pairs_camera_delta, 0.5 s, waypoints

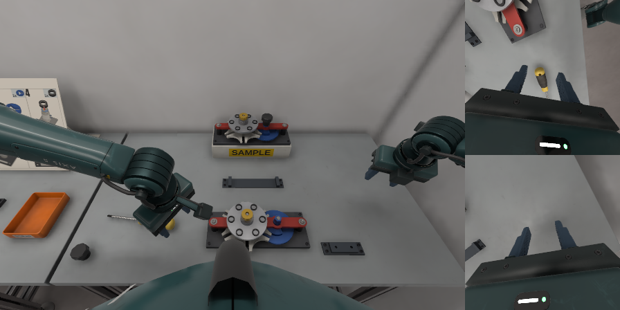R 398 63 566, 13 45 88, 93 27 -27, 50. L -132 150 488, -3 60 80, -57 64 -50, 59. Base. Head 0 46. Camera 567, 0 -70 -72

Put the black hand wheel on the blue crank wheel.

R: position x=+0 y=+0 z=+0 | L: position x=-68 y=+13 z=-3 rotation rx=+3.8 ry=-26.2 rz=-33.5 | base forward=+0 left=+0 turn_left=+0.0 | head pan=+0.1 tilt=-0.1
